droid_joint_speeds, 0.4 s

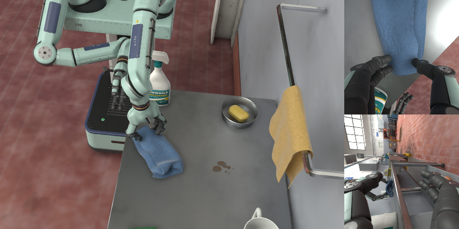R joints 28 118 45 122 32 -150 154, 536 56 876, 98 -1 -21, -21 0 -98, 96, tips 0 -60 177, 15 59 178, -15 59 178. L joints -16 66 -29 57 -22 77 106, 737 217 929, -8 11 -99, 57 -81 -14, 49, tips 0 37 176, 15 -35 178, -15 -35 178. Torso joints 584. Camera 1562 323 2033, -64 -2 -77, -8 100 5

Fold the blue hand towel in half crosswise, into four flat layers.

[0.00, 0.00, 0.00, 0.00, 0.00, 0.00, 0.00, 0.36, 0.000, 0.000, 0.000, 0.000, 0.000, 0.000, 0.000, 0.000, 0.000, 0.02, 0.03, 0.01, 0.01, 0.02, -0.05, 0.02, 0.67, 0.000, 0.000, 0.000, 0.000, 0.000, 0.000, 0.000, 0.000, 0.000, 0.000]
